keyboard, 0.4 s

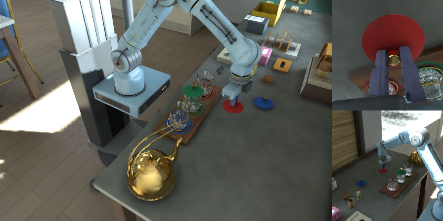R 264 559 667, 4 100 -3, -67 0 -74, 14. Camera 660, 0 68 73, 100 -1 0

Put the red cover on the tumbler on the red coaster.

> a39 r35 w73 q6 x14
